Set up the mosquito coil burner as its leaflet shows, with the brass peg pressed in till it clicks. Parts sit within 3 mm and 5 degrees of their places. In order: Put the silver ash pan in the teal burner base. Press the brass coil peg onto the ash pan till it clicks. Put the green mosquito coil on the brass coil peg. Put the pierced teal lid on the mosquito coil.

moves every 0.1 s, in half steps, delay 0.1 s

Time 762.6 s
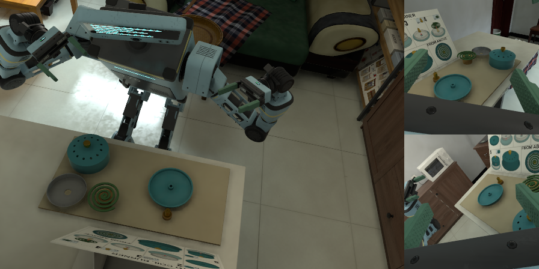C551 R422680452576517437436537433110e345738497 L549692443414508449452525584110e597764479

hold
R500494500 L500494500
R501482502e492476511 L501482502e501484502
R502466504e489456522 L501466502e500468504
R499452503498500501500e489444522 L499454503e502456504
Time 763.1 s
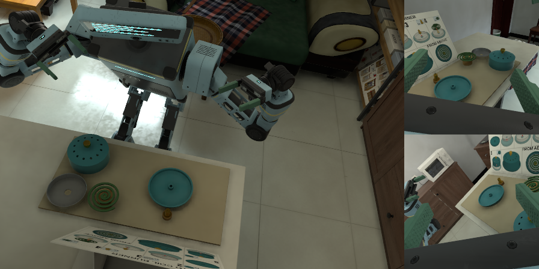C551 R422676453576517437436537433110e343733499 L549688443414507449452525584110e597760479

R498446501e492440515 L501446502498500501500e508448503
R500448500e496444509 L500448500e508450503
R501456502e498454510 L500458500e503456501
R500460500e497456511 L500460500e501458502
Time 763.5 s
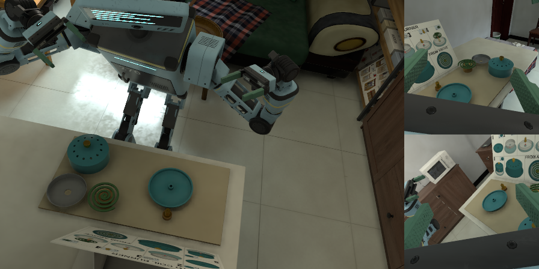C551 R422665453576517437436536432110e342721502 L549677443414507449452525584110e599750480

R499460498e498458513 L500460500e501460502
R499460498e498458513 L500460500e499460503
R499464498e497460515 L501464497e497462504
R499476498e495468521 L501474497502500499500e494470506
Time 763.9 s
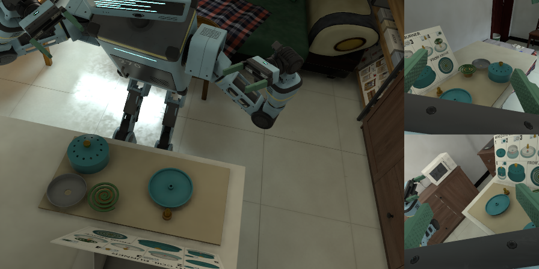C551 R422656453576517437436536432110e342711504 L549669443414507449452525584110e599741480

R498490496502500499500e496482518 L499488498e494484506
R498500496 L499500498
L499502498
hold
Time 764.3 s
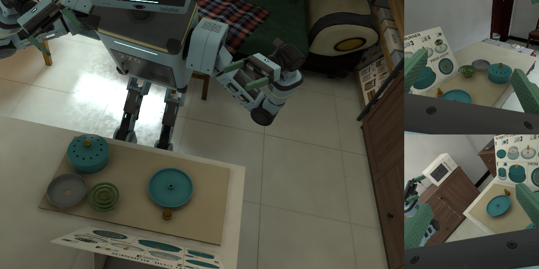C551 R422656452576517437436537432110e341710507 L549668443414508449452525584110e598739481

hold
hold
B500504500
B500511500
B500519500
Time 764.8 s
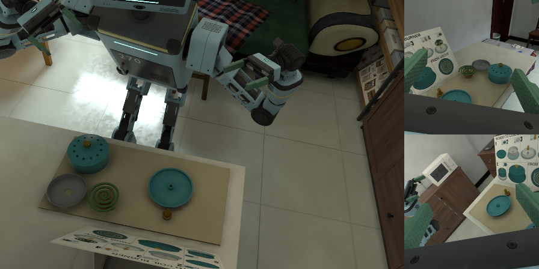C551 R422655452576517437436537432110e343709506 L549667443414508449452525584110e600739481

B500525500
B500527501
B500524501
B500517500
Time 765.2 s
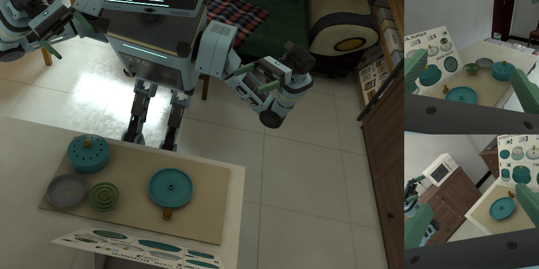C551 R434655449576517438436537432110e353709503 L560667439414507449452525584110e610739478

R496500502 B500508500
hold
hold
hold
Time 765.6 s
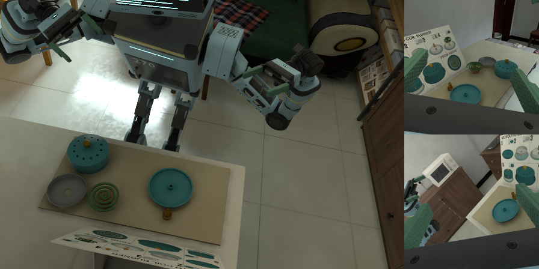C551 R437655448576517438436537432110e355709502 L563667439414507449452525584110e612739477

hold
hold
hold
hold
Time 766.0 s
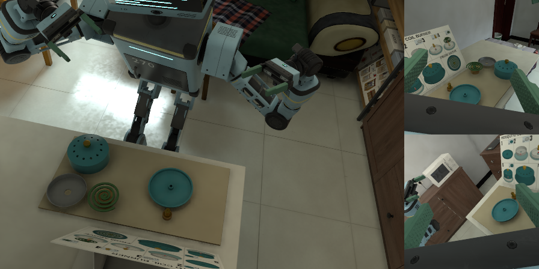C551 R436655448576517438436537432110e355709502 L563667439414507449452525584110e612739477

R495518487502502504460
R490538469502502508460
R483558450504504512460
R477572440505506513460
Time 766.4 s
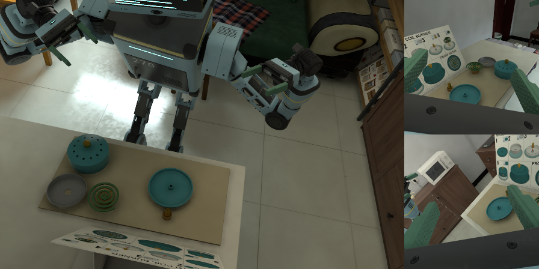C551 R434663442574522437433535434076e356712503 L563667439414507449452525584110e612739477

R474580434506508515460
R474582430504508516468
R474582430505506518500
R473582428507506517500
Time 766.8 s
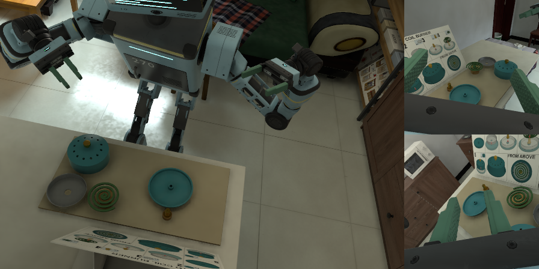C551 R429680427568533434427529438030e357718503 L563667439414507449452525584110e612739477

R473580428506508515500
R474582430504508516500
R473582431505508518500
R473580431505508518500
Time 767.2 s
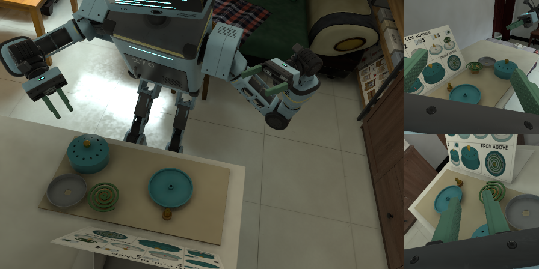C551 R423698412560544433420522443030e360722501 L563667439414507449452525584110e612739477

R473580431505508518500
R473582431507508517500
R473582433506508515500
R473584433504506516500
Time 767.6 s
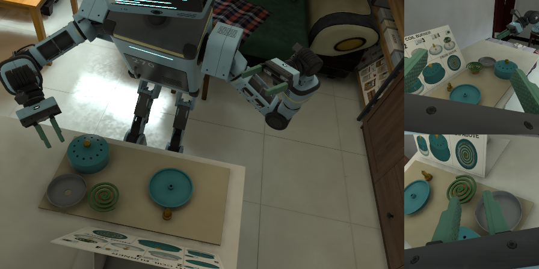C551 R418716397550553432416514448030e364725496 L563667439414507449452525584110e612739477

R474586434505506518500
R475584436505508518500
R475582441504508516500
R476578447503508514500
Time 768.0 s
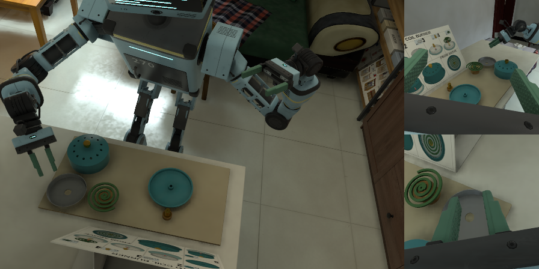C551 R412735383540562432412505452030e370727490 L563667439414507449452525584110e612739477

R483564459504506512500
R490544472503504510500
R493522486
hold
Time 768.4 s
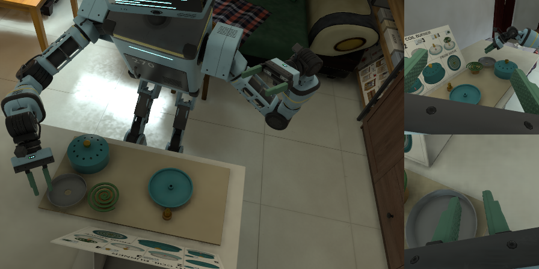C551 R410746377534566433411500455030e375728487 L563667439414507449452525584110e612739477

R500500500
hold
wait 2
R502514508
R503530514
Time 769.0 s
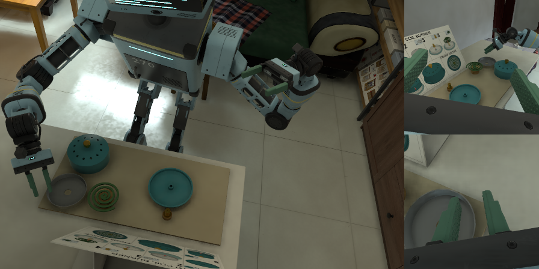C551 R410746377534566433411500455030e374729487 L563667439414507449452525584110e612739477

R501542511
R500542504
R502532499
R500522500
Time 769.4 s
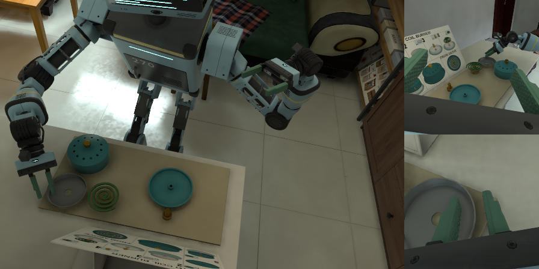C551 R410754379534566433411500455030e375733490 L563667439414507449452525584110e612739477

hold
hold
R500500500
R500500500500500500470
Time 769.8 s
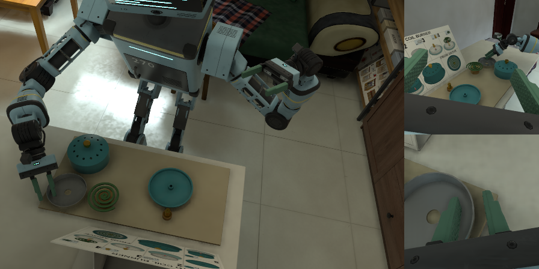C551 R410756379534566433411500455030e375733490 L563667439414507449452525584110e612739477

hold
hold
hold
hold
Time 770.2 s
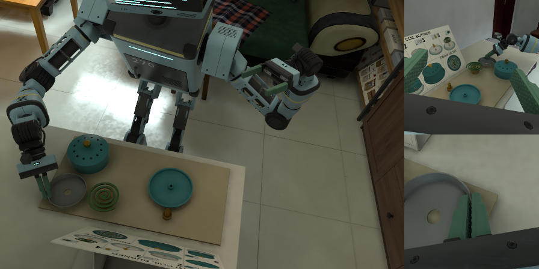C551 R410756379534565433411500455002e375733490 L563667439414507449452525584110e612739477

hold
R502492499
R502476499
R499456498
R499438498
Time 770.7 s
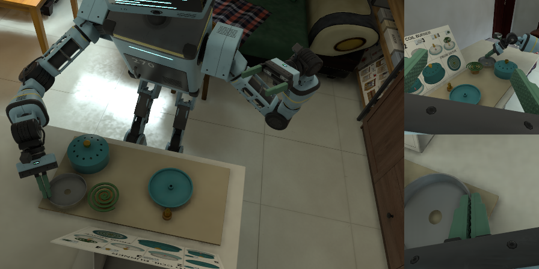C551 R410753379534566433411500455002e374731489 L563667439414507449452525584110e612739477

R500426500
R501422502
R520436503
R553464506
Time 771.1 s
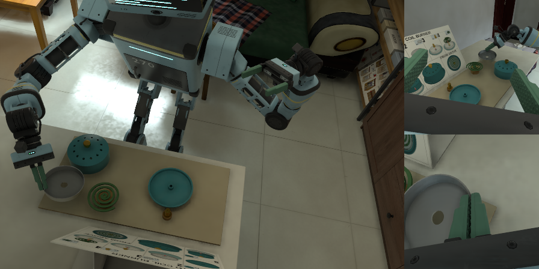C551 R410737379534566432411500455002e373724486 L563667439414507449452525584110e612739477

R583488508500496500500
R600498510
R610500512501496497500
R611504514501496497500
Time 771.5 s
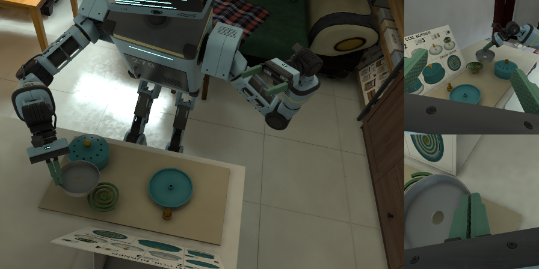C551 R429734380535566433411500454002e379726482 L563667439414507449452525584110e612739477

R609506513500494500500
R611510514500494500500
R610512512
R610514512500496500500
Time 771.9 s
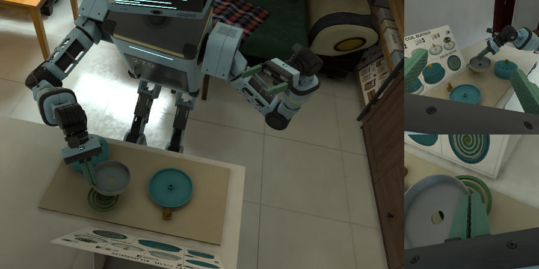C551 R453736383537566434413500450002e390728476 L563667439414507449452525584110e612739477

R609514513500494500500
R607518514
R604522513499496498500
R601524512499496498500
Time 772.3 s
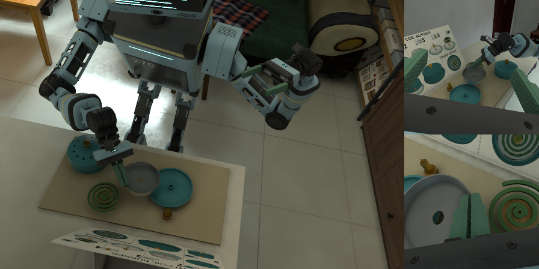C551 R476740386539566435414500448002e404730471 L563667439414507449452525584110e612739477

R584524510
R563522508500498500500
R537516505
R515508503502498499500
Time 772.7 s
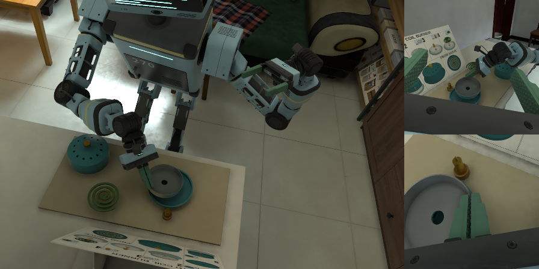C551 R493745388540565436415500447002e414732470 L563667439414507449452525584110e612739477

R503502501
hold
hold
R509512495505500488500
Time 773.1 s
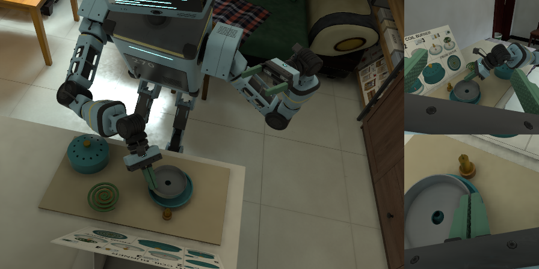C551 R494745388541566437416500446002e414732469 L563667439414507449452525584110e612739477

R515524490511500478500
R511526492
R503520496
R500518500
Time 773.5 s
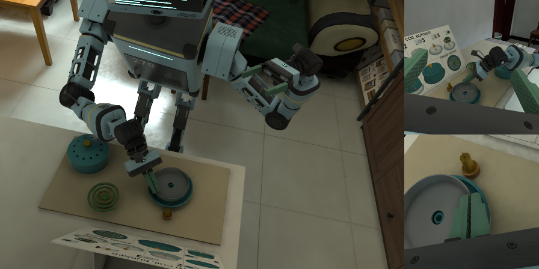C551 R496750386547565440416511446002e416735471 L563667439414507449452525584110e612739477

R498516501502500499500
R500510500
R500504500
hold
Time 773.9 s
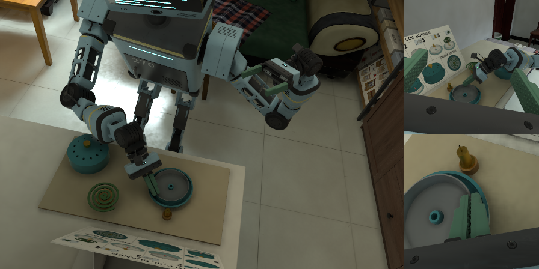C551 R496753386547565440416512446002e416736471 L563667439414507449452525584110e612739477

hold
R500500500500500500515
hold
hold
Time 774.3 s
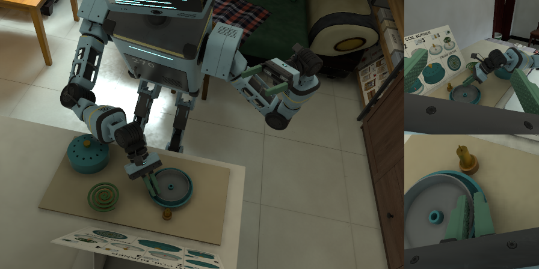C551 R496753386547565440416512446017e416736471 L563667439414507449452525584110e612739477

hold
R500490500 L494508492502498499460
R500472500 L483522480505494497460
R489458506498502501500 L470540464512488496460
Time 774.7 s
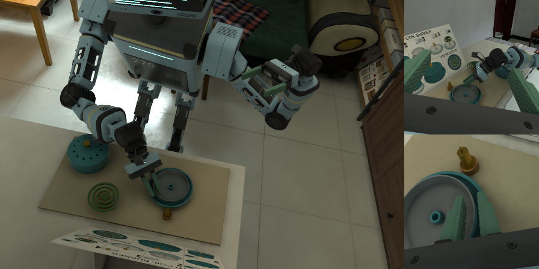C551 R496750386547565440416512446017e416734471 L561669437415509448451524584088e612740478

R466456513499504503500 L459556449515484494460
R446454522501504506500 L450566440517482493473
R435446527501504506500 L447568438519480492500
R429440528501506506500 L446570436519480492500
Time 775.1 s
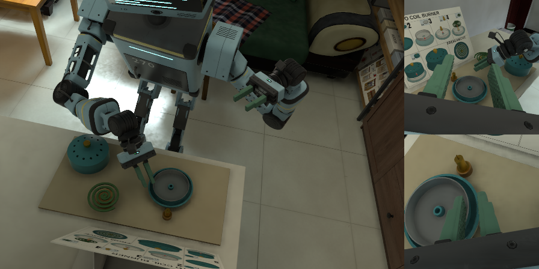C551 R486739391543566439414508449017e407731471 L551683424423520439441516579046e612742481

R427442529502506508500 L446570436519480492500
R427444529502506508500 L446570436519478492500
R426444530501506506500 L448570435519478492500
R427452529501506506500 L450566440519480492500e517450473
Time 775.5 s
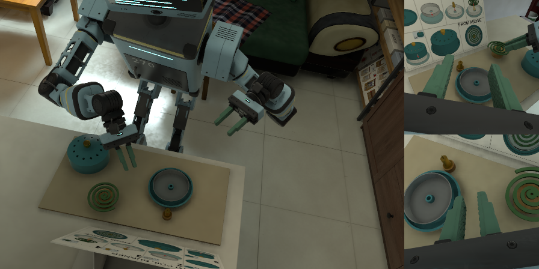C551 R470727397537568437412504453017e395726473 L539698410435534432430509571046e615736480

R437466526501506506500 L456558446517482493500e516440467
R446476522501504506500 L460552451515484494500e518428466
R457486518 L466550452513484495500e497456456
R466494513502502504500 L469550455513484495500e465510442
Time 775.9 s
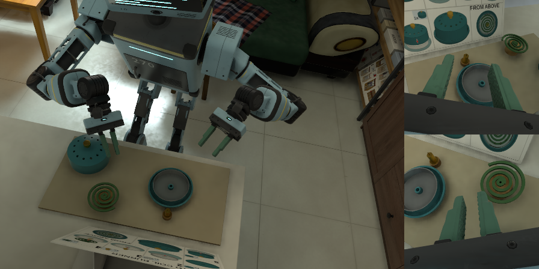C551 R458721402532570436410501455017e387723476 L530710399445544429422505563046e617724472

R473502510 L465550455513484495500e443540435
R485502506501502502500 L459558449515482494500
L453566441517480493500e425532431
L450574440519480492500e421532436
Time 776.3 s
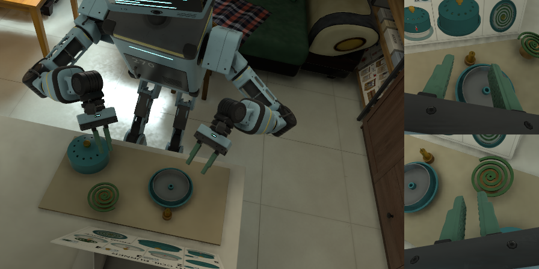C551 R454721404531571436410500457017e384723477 L521723388456555429415501553046e603733458

L451574442518480491500
L453574446519480492500
L458570450517480493500
L469560462515484494500
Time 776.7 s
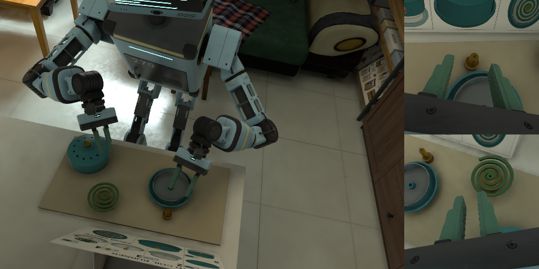C551 R454721404530571436410500457017e384723477 L510738377470567432408500540046e586739447

L479546473512488496500
L490524485
hold
L500502500
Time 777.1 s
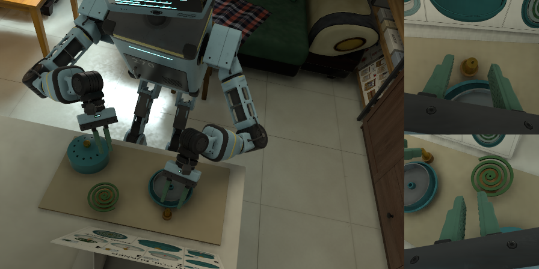C551 R454721404530571436410500457017e384723477 L507744373475570434406500535046e580741445

hold
hold
hold
L493528486500500500492
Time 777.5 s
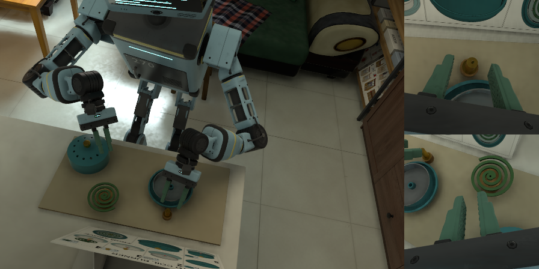C551 R454721404530571436410500457017e384723477 L507745373475570434406500535046e580741445

L486552473500500500488
L488548477
L495524487
hold
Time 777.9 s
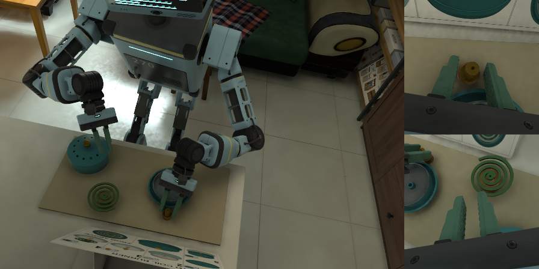C551 R454721403530571436410500457017e384723477 L505753369475571434406500535034e578744446

hold
L500500500500500500466
hold
hold
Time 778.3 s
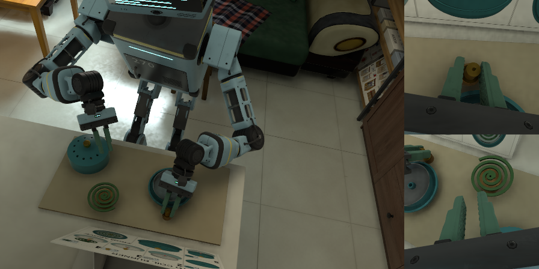C551 R454721404530571436410500457017e384723477 L505753369475571434406500535016e578744446

hold
L500498500
L500482500
L499464503
R498500501 L501452515
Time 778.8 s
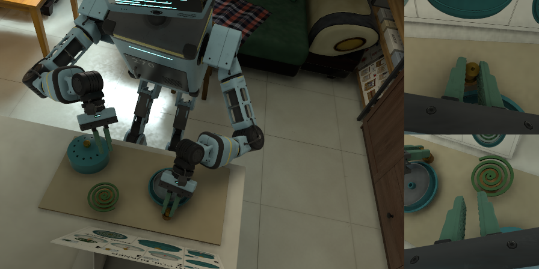C551 R454721404530571436410500457017e384723477 L505751369475571434406500535016e577743445

L502450533500502500500
L504464559500504500500
L506482580500504500500
L508504584502504499500
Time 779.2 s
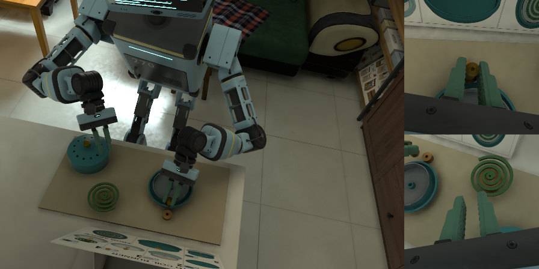C551 R454721404531571436410500457017e384723477 L506742378474570434407500537016e581741446

L506516576502504499500
L506520558500504500500
L504518541
L502512521
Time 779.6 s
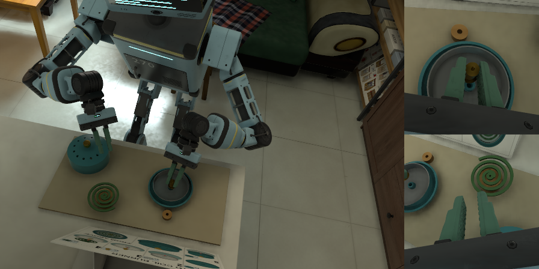C551 R454721404531571436410500457017e384723477 L507745393472570435408500539016e587744452

hold
hold
hold
L496502497
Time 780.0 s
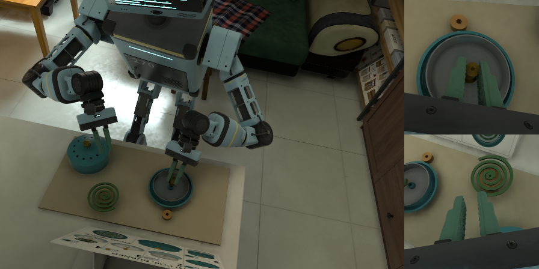C551 R454721404530571436410500457017e384723477 L507746394472570435408500540016e587744452

L493504495
L494508497
L497510499
L500512500
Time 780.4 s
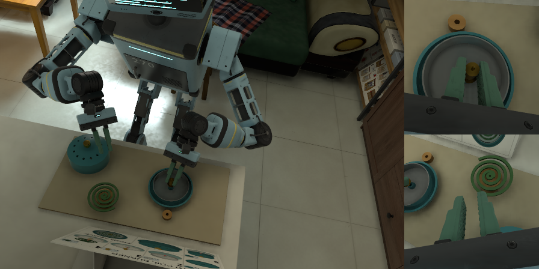C551 R454721404530571436410500457017e384723477 L506748394472570435408500540016e586745452

L502514499
L500518500
L500524500
L500528500
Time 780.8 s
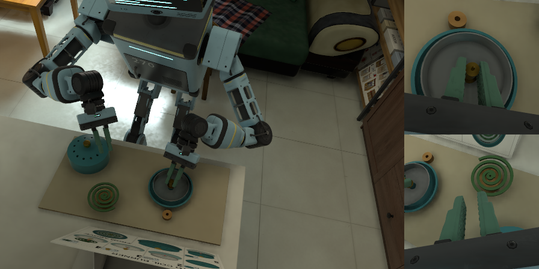C551 R454721404530571436410500457017e384723477 L506750394472569434408500539016e587746454

L500530500
L499524498
hold
L500512500
